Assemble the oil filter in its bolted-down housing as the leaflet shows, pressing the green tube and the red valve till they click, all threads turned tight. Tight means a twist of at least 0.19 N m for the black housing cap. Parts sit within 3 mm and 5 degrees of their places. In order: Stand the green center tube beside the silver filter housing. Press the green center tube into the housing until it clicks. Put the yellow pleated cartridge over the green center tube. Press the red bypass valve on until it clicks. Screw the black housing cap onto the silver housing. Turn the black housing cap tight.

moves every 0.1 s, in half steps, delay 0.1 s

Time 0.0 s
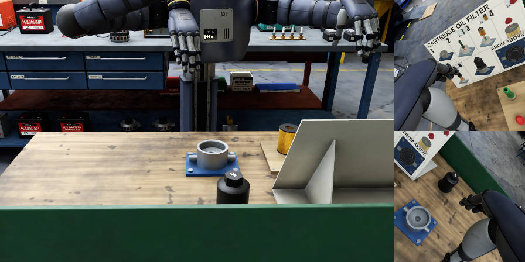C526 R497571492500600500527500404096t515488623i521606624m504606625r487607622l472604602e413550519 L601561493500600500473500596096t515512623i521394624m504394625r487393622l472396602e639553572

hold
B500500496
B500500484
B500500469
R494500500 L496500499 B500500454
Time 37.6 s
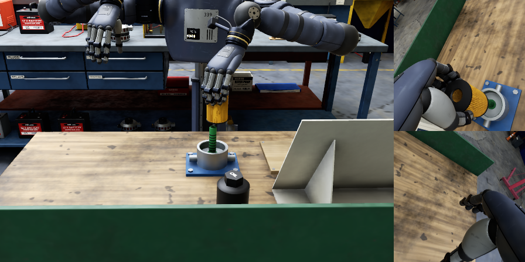C526 R440571512500600500480500402096t515488623i521606624m504606625r487607622l472604602e379550575 L513592479500600500563499577049t515483624i521419626m504419625r487427622l473425609e605561519

L491512498
hold
hold
hold
L504506501499500501500
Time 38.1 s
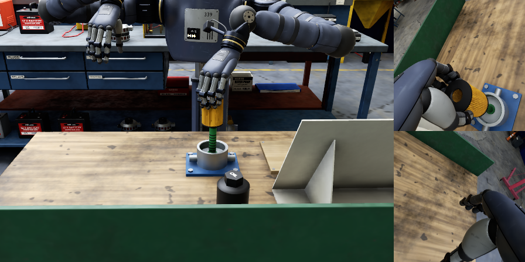C526 R440571512500600500480500402096t515488623i521606624m504606625r487607622l472604602e379550575 L512593478500600500563500577049t515483624i521419626m504419625r487427622l473425609e604562519

L507512501
L506516502500500503500
L501516501
L500522500
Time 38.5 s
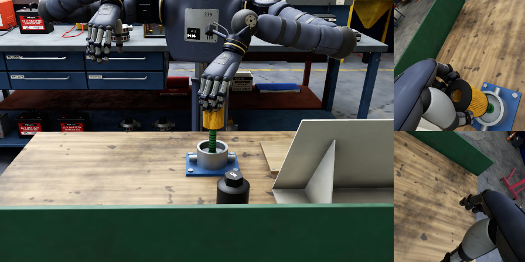C526 R441571512500600500480500402096t515488623i521606624m504606625r487607622l472604602e379550575 L513596479498600500563501577049t515483624i521419626m504419625r487427622l473425609e605564520

L500528500
L501536501
L501546501
L500552500
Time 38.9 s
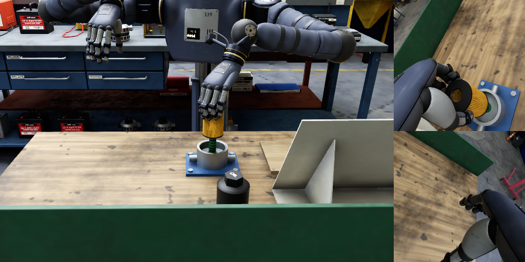C526 R440571512500600500480500402096t515488623i521606624m504606625r487607622l472604602e379550575 L513603479498600500563501577049t515483624i521419626m504419625r487427622l473425609e606567520

L500554500
L500546500
L500536500
L500526500
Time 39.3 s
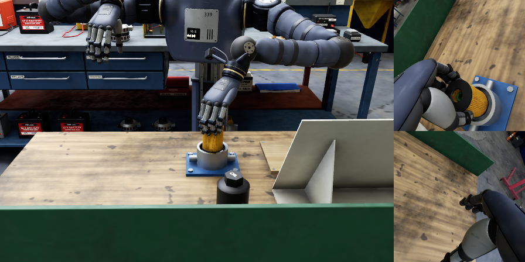C526 R440571512500600500480500402096t515488623i521606624m504606625r487607622l472604602e379550575 L513614479498600500563501577049t515483624i521419626m504419625r487427622l473425609e606573522

L500520500
hold
hold
L501506501
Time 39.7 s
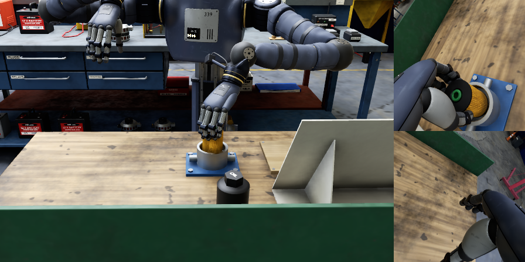C526 R440571512500600500480500402096t515488623i521606624m504606625r487607622l472604602e379550575 L513616479498600500563502577049t515483624i521420626m504419625r487427622l473425609e606574522

hold
Lt501481497i500512499m500507499
L501502501t500494500i500504500m500503500
L501500501t500501500i500499500m500499500r500499500l500499500
Lt500502500i500498500m500498500r500497500l500497500
L500498500t500503500i500497500m500497500r500496500l500496500
L500482500t500504500i500496500m500496500r500495500l500495500
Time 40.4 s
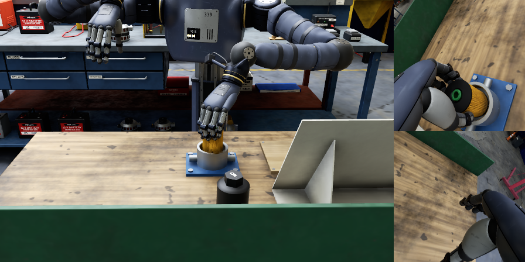C526 R440571512500600500480500402096t515488623i521606624m504606625r487607622l472604602e379550575 L513616479498600500563501577055t515486625i521417626m504417626r487424622l473422609e606574522

L500464500t500513500i500489500m500489500r500484500l500485498e500480494
L501450501i500492500m500492500r500485500l500486498e501470493
L506444502
L523458507
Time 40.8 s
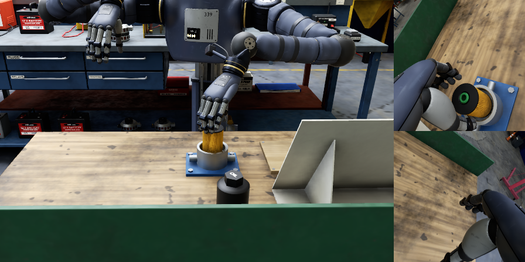C526 R440571512500600500480500402096t515488623i521606624m504606625r487607622l472604602e379550575 L513607479498600500563501577076t515498625i522408626m504408626r487408622l472407607e607569521

L545476513r500499500
L568494520497500500500
L584506526
L595516528499500501500
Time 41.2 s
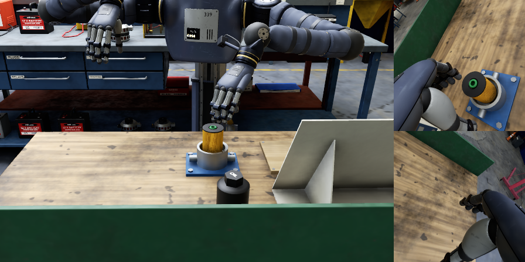C526 R440571512500600500480500402096t515488623i521606624m504606625r487607622l472604602e379550575 L524604482498600498563502577077t515499625i522408626m504408626r487407622l472406607e614567526

L600520529
L598524531499500501500
L597526529
L597526529
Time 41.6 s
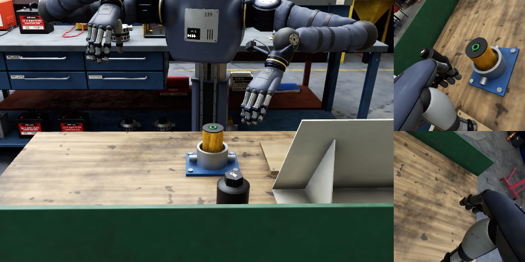C526 R440571512500600500480500402096t515488623i521606624m504606625r487607622l472604602e379550575 L548609489497600497563504577077t515499625i521408626m504408626r487407622l472406607e634562550

L597528529499500501500
L597530529
L597530529
L595530528497500500500
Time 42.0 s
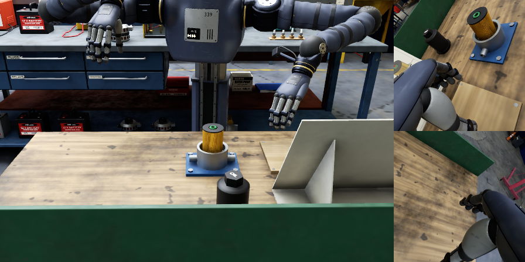C526 R440571512500600500480500402096t515488623i521606624m504606625r487607622l472604602e379550575 L568615495496600496563505577077t515499625i521408626m504408626r487407622l472406607e643553570

L591530527
L581528523e508470558
L566524519
L545516513500500500500
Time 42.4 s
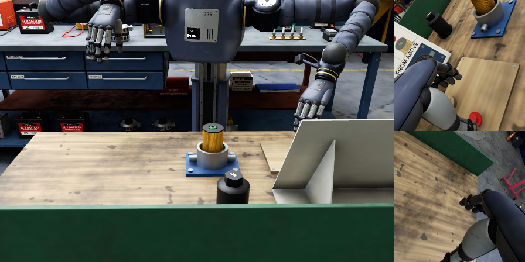C526 R440571512500600500480500402096t515488623i521606624m504606625r487607622l472604602e379550575 L586621500496600495563507577077t515499625i521408626m504408626r487407622l472406607e644546582

L530510508
L513504503500500500500
L504502501
hold
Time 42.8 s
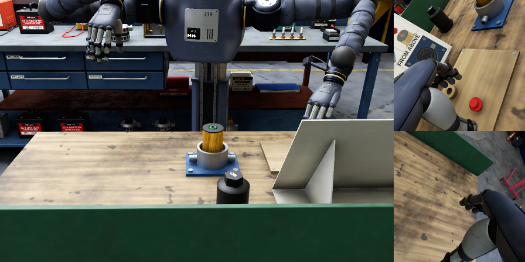C526 R440571512500600500480500402096t515488623i521606624m504606625r487607622l472604602e379550575 L590623501496600494563507577077t515499625i521408626m504408626r487407622l472406607e645544585

hold
L500514500t500497500i500502500m500504500r500504500l500508502
L500528500t500489500i500510500m500512500r500512500l500517502
L500534500t500489500m500512500r500512500l500516501
L500536500t500490500i500510500m500512500r500512500l500511500
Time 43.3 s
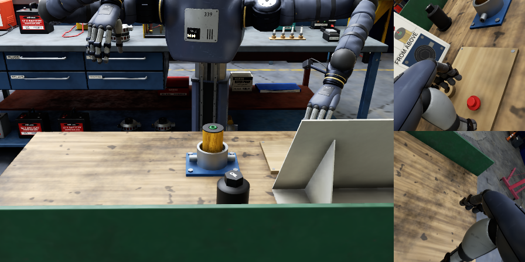C526 R440571512500600500480500402096t515488623i521606624m504606625r487607622l472604602e379550575 L590625501496600495563507577068t515495625i521411626m504413626r487413622l472416609e645545583

L499532501t500490500i500511500m500513500r500512500l500511500
L500526500t500490500i500511500m500513500r500512500l500512500
L500518500t500490500i500513500m500513500r500513500l500512500
L500510500t500489500i500514500m500513500r500513500l500505500
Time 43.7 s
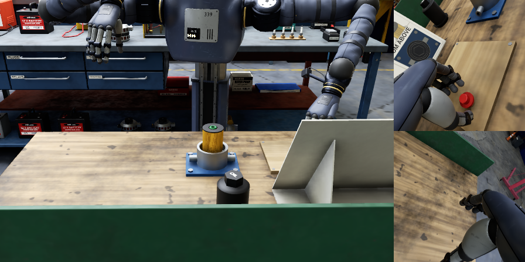C526 R440571512500600500480500402096t515488623i521606624m504606625r487607622l472604602e379550575 L590632501496600495563507577039t515482625i521426626m504430626r487429622l472432609e644547580

Lt500489499i500513499m500506499r500506500l500504500
Lt500488499r500505500
Lt501496499i499503499m501503499r500505500l500505500
Lt501495498i499503499m501504499
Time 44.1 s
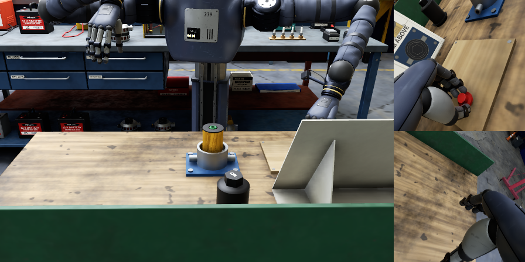C526 R440571512500600500480500402096t515488623i521606624m504606625r487607622l472604602e379550575 L590633501496600494563507577016t514470625i522440626m504438626r487441622l472440609e644547580

Lt501493497i499506498m500508498r500505499l501504500
Lt501492498i500507498m500508498r500504500l501503500
Lt501491498
L500500503t501490498i500507498
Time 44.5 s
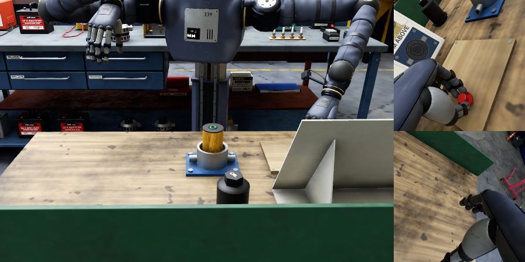C526 R440571512500600500480500402096t515488623i521606624m504606625r487607622l472604602e379550575 L590633501496600494563507577013t515469624i521441625m503440627r487447622l473445609e644547580

L500486503t501489497i499508497m501507497l500501500
L499468501t501488497i499509497m501508497
L490450499
L477440496
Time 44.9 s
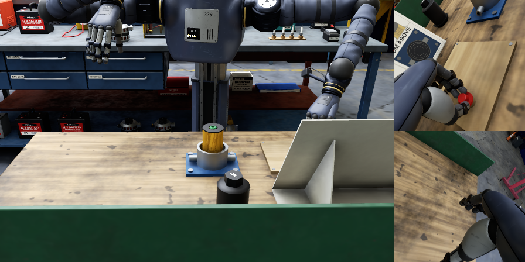C526 R441571512500600500480500402096t515488623i521606624m504606625r487607622l472604602e379550575 L589629501496600495563507577013t515468624i521441626m504440627r487448622l473446609e644545582

L454442486
L429450477i499508497
L410456472
L402460469
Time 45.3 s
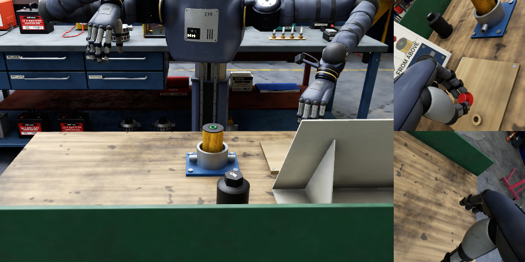C526 R440571512500600500480500402096t515488623i521606624m504606625r487607622l472604602e379550575 L578618498496600495563507577013t515468624i521441625m504440627r487448622l473446609e644549576

L396464470
L396466470
L396468470
L395470468e450536397
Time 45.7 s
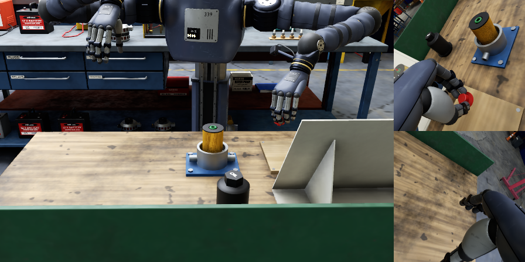C526 R440571512500600500480500402096t515488623i521606624m504606625r487607622l472604602e379550575 L559611492496600495563507577013t515468624i521441625m504440627r487448622l473446609e640557561

L395474468e437530396
L395476468
L395480471
L398482471
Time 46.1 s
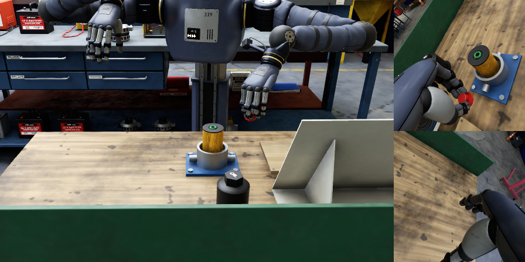C526 R440571512500600500480500402096t515488623i521606624m504606625r487607622l472604602e379550575 L533604485496600495563506577013t515468624i521441625m504440627r487448622l473446609e623566534

L411486474
L425494479
L448502486
L470508492
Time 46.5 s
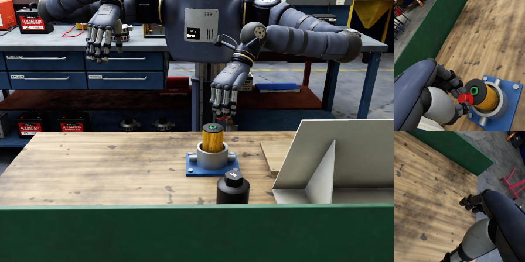C526 R440571512500600500480500402096t515488623i521606624m504606625r487607622l472604602e379550575 L515602479496600495563506577013t515468624i521441625m504440627r487448622l473446609e608569523

L487508497
hold
hold
Li500507498m501508496
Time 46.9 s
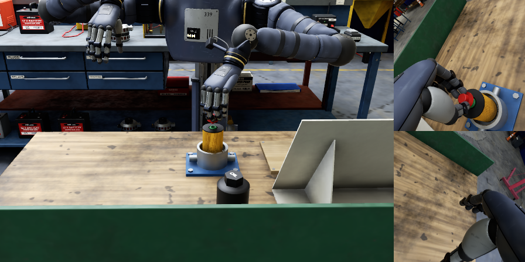C526 R441571512500600500480500402096t515488623i521606624m504606625r487607622l472604602e379550575 L512604478496600495563507577013t515468624i521441625m504440627r487448622l473446609e607570522

hold
L501502499
L504506496
L504510496
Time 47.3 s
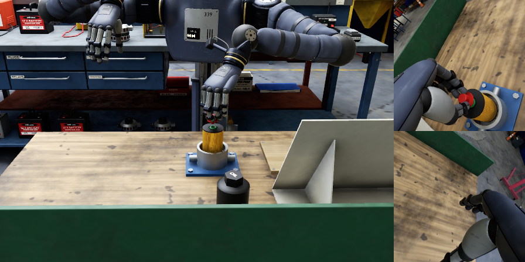C526 R440571512500600500480500402096t515488623i521606624m504606625r487607622l472604602e379550575 L512604478496600495563507577013t515468624i521442625m504440627r487448622l473446609e607570522

L501512499
L500512500
L499510501
L499512501t501487496m500509496
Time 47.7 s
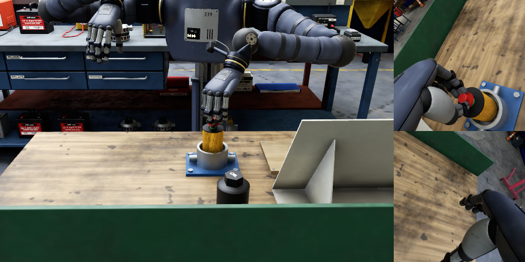C526 R440571512500600500480500402096t515488623i521606624m504606625r487607622l472604602e379550575 L513606478496600494563507577012t515468624i521442625m504440627r487448622l473446609e607571522

L500516500t501485495i499508497m500510495
L500518500t502483494i499509497e504498501
L500522500e501502501
L500524500m501510495
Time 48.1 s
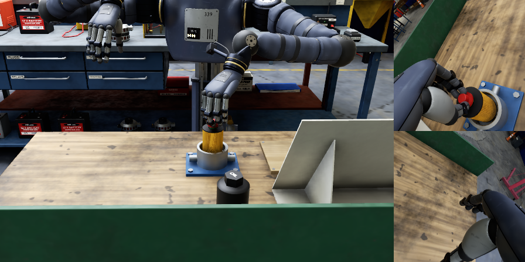C526 R440571513500600500480500402096t515488623i521606624m504606625r487607622l472604602e379550575 L513607478495600494563508577012t515468624i521442625m504440627r487448622l473446609e607571522

L501526501
L501528499
L503528500
L501534501i499510496m500509496
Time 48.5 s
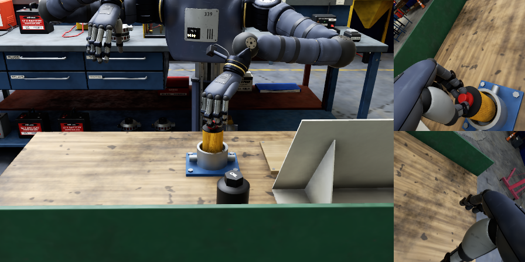C526 R441571513500600500480500402096t515488623i521606624m504606625r487607622l472604602e379550575 L513608478495600493563509577012t515468623i521442625m504440627r487448622l473446609e607572523

L501538499
L501502496503500500500
L501502496
hold
